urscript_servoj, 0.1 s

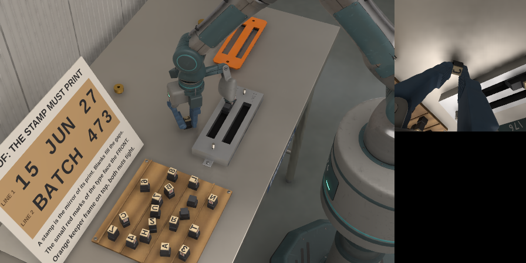R joints 8 37 107 0 36 -123, 557 -74 26, 0 0 -100, -90 -43 0, 17. Torso joints 180. Base. Camera 446 913 1129, 6 -65 -76, -100 -10 0
servoj([0.1403, 0.6462, 1.8681, 0.0035, 0.6219, -2.1551])
rq_move(206)
set_torso([0.180])
set_base([0.000, 0.000, 0.0000])

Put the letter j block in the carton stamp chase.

servoj([0.1404, 0.6147, 1.8681, 0.0034, 0.6530, -2.1552])
rq_move(220)
